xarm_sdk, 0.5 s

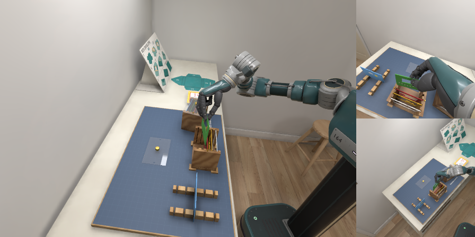R 567 -138 230, 13 40 -91, 97 -23 3, 0, tips 15 40 124, 25 52 126, 7 54 125, -10 43 56, -22 42 51. Base. Camera 772 401 642, -15 -78 -61, -99 13 6
arm.set_servo_cartesian([566.8, -137.9, 230.4, 177.8, -24.8, 77.3])
arm.set_gripper_position(0)
arm.move_thumb(15.1, 40.5, 124.1)
arm.move_index(24.6, 51.8, 125.8)
arm.move_middle(6.7, 53.8, 124.9)
arm.move_ring(-10.2, 42.7, 56.0)
arm.move_little(-21.9, 41.8, 50.9)
base.move(0.0, 0.0, 0.0)

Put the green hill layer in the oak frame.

arm.set_servo_cartesian([566.4, -139.3, 222.1, 177.7, -25.6, 72.1])
arm.move_thumb(16.9, 53.4, 119.1)
arm.move_index(22.1, 45.5, 123.0)
arm.move_middle(6.1, 49.7, 122.5)
arm.move_ring(-10.3, 43.1, 55.9)
arm.move_little(-21.5, 41.7, 50.8)
base.move(0.2, 0.0, 0.0)
